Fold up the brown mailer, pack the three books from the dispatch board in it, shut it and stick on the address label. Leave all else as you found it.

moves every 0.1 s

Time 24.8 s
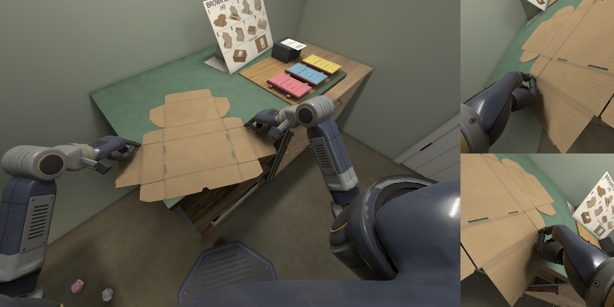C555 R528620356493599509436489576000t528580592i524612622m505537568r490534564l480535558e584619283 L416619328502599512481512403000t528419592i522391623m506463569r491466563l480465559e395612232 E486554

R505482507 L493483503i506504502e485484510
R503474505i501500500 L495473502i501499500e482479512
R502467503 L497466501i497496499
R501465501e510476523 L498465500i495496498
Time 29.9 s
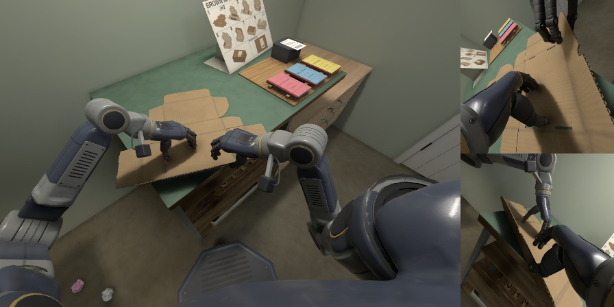C555 R496605320471595515418468546038t514519624i524572625m506573625r490540566l478539560e570627278 L459616334500600501418501443073t515498624i520409625m504410625r488409621l473408608e394598266 E486554

R482498524494512489500t497509499e507464571
R480502526493513490500t498510499e493467559
R481506527493514491500 Lt500497501
R482512525495512493500 Lm501498502
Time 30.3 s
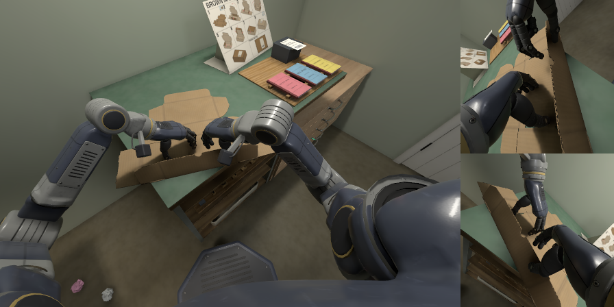C555 R489606330489599509425486564038t513519625i524572625m506573625r490540566l478539560e569613304 L459616334500600501418501443073t516498624i520409625m504410625r488409621l473408608e394598266 E486554

R486515521497509495500t500510498
R493510512499505498500t501510498
R498506505t502513498
hold
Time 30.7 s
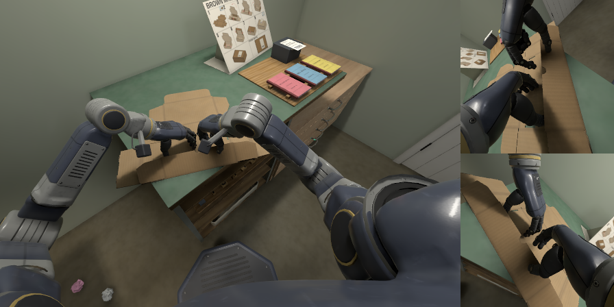C555 R485608335494600507430491571042t512515625i524572625m506573625r490540566l478539560e565611308 L459616334500600502418501443073t515497625i520409625m504409625r488409621l473408608e394598267 E486554

R500506503500500500500t503517498 Lt500498500
Rt503518497 Lm502498501
Rt504519497
Rt504520497
Rt504521497
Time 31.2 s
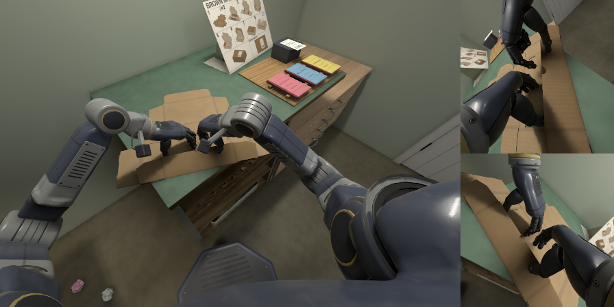C555 R486608335494600507430491571041t513516625i524572625m506573625r490540566l478539560e565611308 L459616334500600502418501442073t515497625i520409625m504409625r488409621l473408608e394598267 E486554

Rt504522496
Rt505522496 Lt499498500
Rt505523496
Rt505524495
Rt505524495
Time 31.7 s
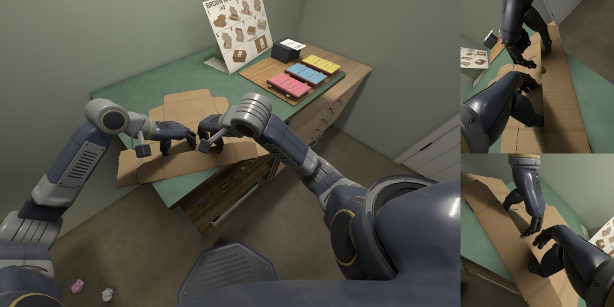C555 R486608335494600506430492571040t515518625i524572625m506573625r490540566l478539560e565611308 L459616334500600502418501442073t515497624i520409625m504409625r488409621l473408608e394598267 E486554

Rt505525495
hold
R498506503t504524495
Rt503524494
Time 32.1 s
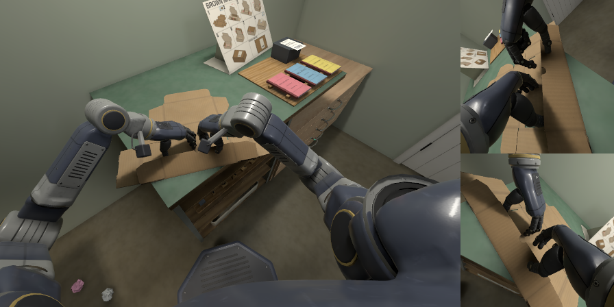C555 R486608335494600506430492571038t516520625i524572625m506573625r490540566l478539560e565611309 L459616334500600502418501442073t515497624i520409625m504409625r488409621l473408608e394599267 E486554

hold
Rt503524494
hold
Rt502524494
hold
Rt502524494
hold
R498505502500502501500
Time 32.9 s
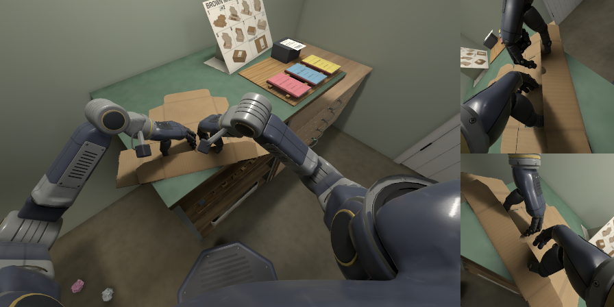C555 R486608335494600506430492571037t516520624i524572625m506573625r490540566l478539560e565611309 L459616334500600502418501442073t515497624i520409625m504409625r488409621l473408608e394599267 E486554

R496500495500508500500
R493496489500514500500t501523494
R492496484500517500500t500514496
R493498481500518500500t499505499
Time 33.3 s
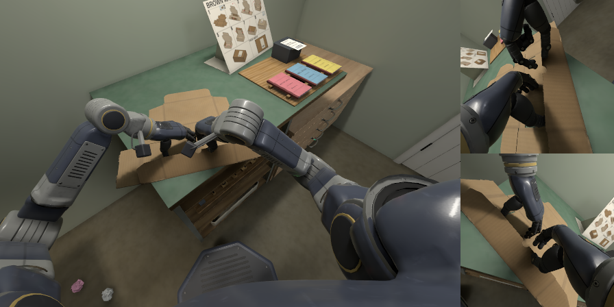C555 R484606331495600507441491581018t517540620i524572625m506573625r490540566l478539560e558609311 L460616334500600501418501442073t516497624i520409625m504409625r488409621l473408608e394598266 E486554

R493501478500517500500t499497501e474495507 Lm502498502
R491504476500517500500t499492502e479483515
R490508476500516500500t500489503e490454533
R491510479500514499500t500488503e493432542 L500511498
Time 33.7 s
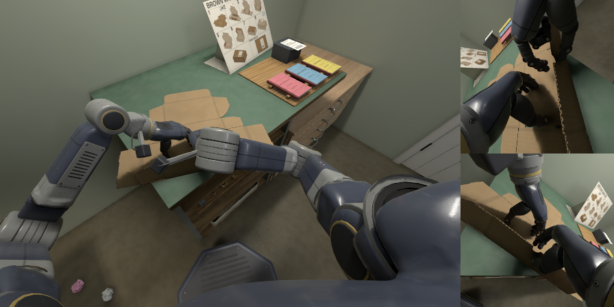C555 R479607320496600509466490594023t515534622i524572625m506573625r490540566l478539560e550599320 L460616334500600502418501442073t516497624i520409625m505409625r488409621l473408608e394599266 E486554

R497509488499510499500t500489502e494448527 L499495498t498498501m501498501
R501504495t499491501e497481508 L497475498
R502500498499501500500e500497501 L486464498501500498500t499500500i501500500m500501500
Rt500497501 L472469496502500497500t501501499m499502499
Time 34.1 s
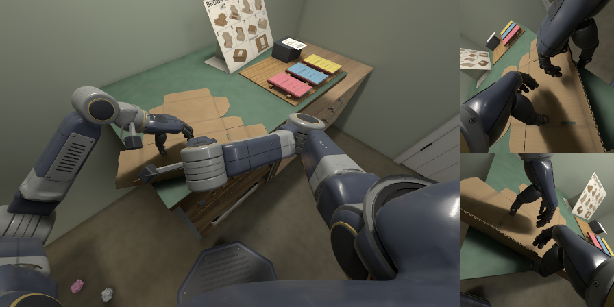C555 R478609316498600509475491596034t515523624i524572625m506573625r490540566l478539560e548586326 L458609333500600501418501443072t514495625i520409625m506407627r488409621l473408608e392594266 E486554

L458480496503500495500t501502499e486497479
L450487496504499494500m499501499
L447490496504499494500
L448491496504499495500
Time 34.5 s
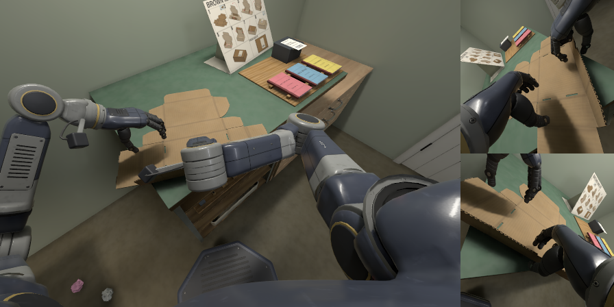C555 R478609316498600509475491596036t515521625i524572625m506573625r490540566l478539560e548586326 L439601332508599506419510442073t515497624i521409625m505409625r488409621l473408608e387595256 E486554

L449491497504499495500e493500481
L449491497504499495500e492496484
L448490496504499495500
L449491496504499494500
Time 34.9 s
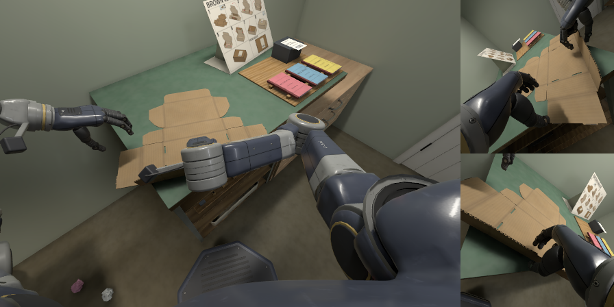C555 R478609316498600509475491596036t515521625i524572625m506573625r490540566l478539560e548586326 L416597331516598513421521442073t515497624i521409625m504409625r488409621l473408608e384595248 E486554

L466494497
hold
L501499500
hold
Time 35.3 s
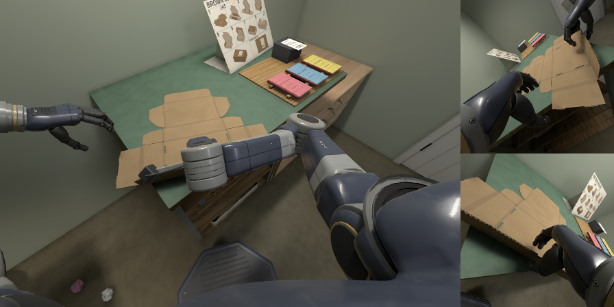C555 R478609316498600509475491596036t515521625i524572625m506573625r490540566l478539560e549586326 L405595330521597515423526442073t515497624i521409625m504409625r488409621l473408608e384594247 E486554

L501499499500500500500
hold
R501501499t500506500i500495500m500495500
R504502498500499500500e505497501
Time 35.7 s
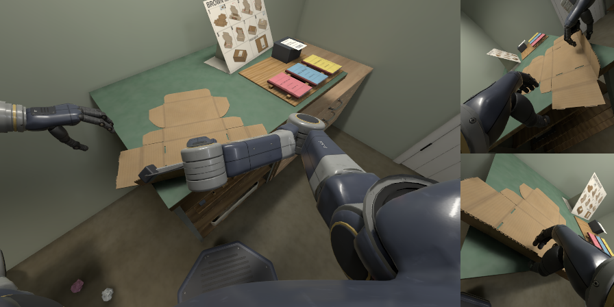C555 R478609316498600509475491596034t515523625i524571625m506572625r490540566l478539560e548586326 L405595330521597515423526442073t515497624i521409625m504409625r488409621l473408608e383594247 E486554

R505502498t500506500i500495500m500495500e507495502
Rt500505500i500495500m500495500e505496502
Rt500505500i500495500m500495500
R501500499t500505500i500495500m500495500
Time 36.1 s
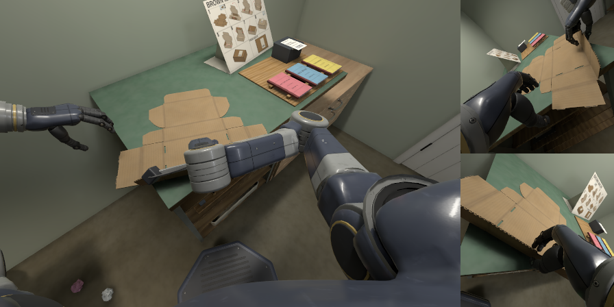C555 R479610316498600508474491596019t515530625i524564625m506565625r490540566l478539560e550584327 L405595330521597515422526442073t515497624i521409625m504409625r488409621l473408608e383594247 E486554

Rt500505500i500495500m500495500
Rt500505500i500495500m500495500
Rt500505500i500495500m500495500
Rt500505500i500494500m500495500
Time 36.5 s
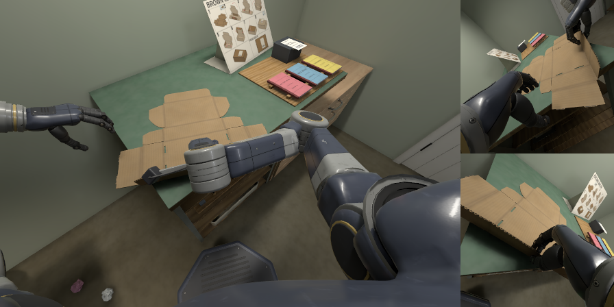C555 R479610316498600508474491596009t515535625i524559626m506559625r490540566l478539560e550584327 L405595330521597515422526442073t515497624i521409625m504409625r488409621l473408608e383594247 E486554

Rt500506500i500494500m500495500
Rt500506500i500494500m500495500
Rt500503499i500498499m500499500
Rt501514495i498494497m499496497r500500498l501500498 Lt502499501i500498500
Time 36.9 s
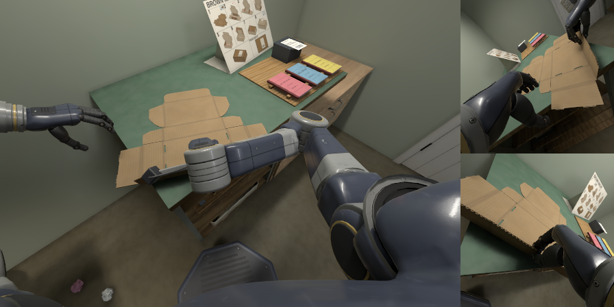C555 R479610316498600509474491596000t515538626i524554626m507554626r490540566l478539560e550584327 L405595330521597515423526442073t515497624i521409625m504409625r488409621l473408608e383594247 E486554

Rt502526488i497489494m499490494r500500497l501500497 Lt526484501i501488498m500492501r500497500l500499500
Rt504533483i496484493m499486492r500500497 Lt550459490i502473492m500480500r499485499l498495498
Ri496484493r500500497l501500497 Lt553435471i504461482m500455490r497466491l493485492
Rr500500497 Lt525424456i504463476m500452481r496459483l490477485
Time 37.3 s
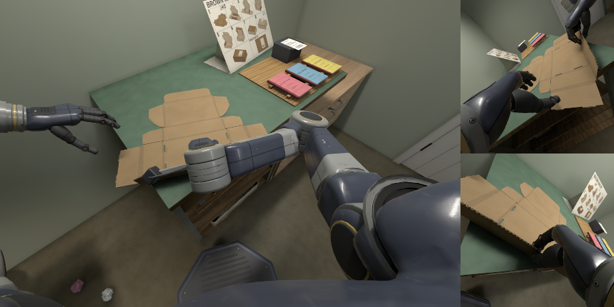C555 R479610316498600509474491596000t516541624i525553625m509553625r490540563l479539557e550584327 L405595330521597515423526442062t565460615i524382617m504385625r487392620l470403606e383594247 E486554

Rr500500497l501500498 Lt490435458i503476481m500463479r496470484l490474478
Rm496486492r500500497l500500498 Lt479463476m500483486r498484489l494484485
Lt489488493i501496495m500493493r499491492
Rr500501497l500500498 Lt493497499r499493493l498497496
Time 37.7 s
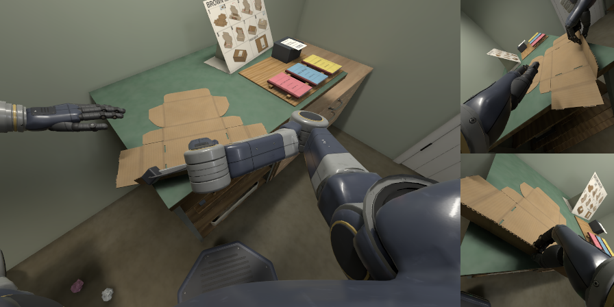C555 R479610316498600509474491596000t515541624i524553625m503554625r490540560l479539554e550584327 L405595330521597515423526442029t559398575i527358598m504348604r483359602l462382591e383594247 E486554

R501495500e501494502 L498505503
R501482500e499476508 L490519511501499500500t496498500m500499499l499497496
R501468501500499500500r499501498l500501499e498459511 L484530518501498499500t493497500
R500458504e502447511 L481534521501498499500t499499500l499496495
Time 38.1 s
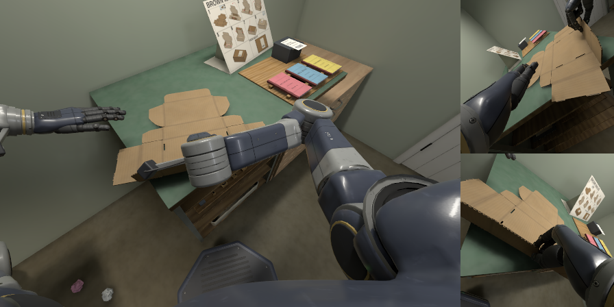C555 R479605316498600509474491596000t514541624i524553625m502553624r491541558l479539553e549574329 L401600334521596516423527442029t556396574i527357597m504347602r482355597l461381590e384595249 E486554

R499452507500498500500e507439507 L481534520502498499500t498499500
R500450508500498500500i496483492r500502499l500501499e512437501 L481534520502497499500t501501500
R500449508500498500500e515438495 L481534520501497499500t501501500
R500449508500497500500e517441489 L481533520501498499500t502501500
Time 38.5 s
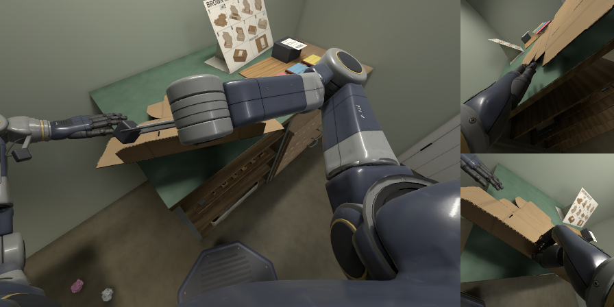C555 R479581320498600509470491595000t514542624i522554626m502553624r490543556l478541551e554547330 L392618344524595518426530439029t554396574i527357597m504346602r482355597l460380589e387596254 E486554

R500457506e514459490 L491529521
R501477503e506483495 L517519524501501500500
R501493501t505530485m503486492l500501500e502496499 L538510526501503501500
L547505524501504501500
